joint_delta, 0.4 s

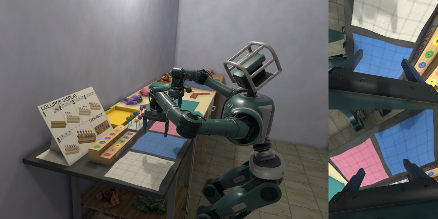R joints 110 11 -84 85 -71 101 -91, 423 15 179, 0 0 -100, 20 98 0, 102. L joints 105 50 -91 99 102 -99 -40, 464 238 115, 0 0 -100, 100 0 0, 102. Torso joints 242. Base. Camera 96 1386 659, 26 -91 -33, -95 -30 7

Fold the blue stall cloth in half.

R486493471496488469652493 L488503497506490512501493 B500500500
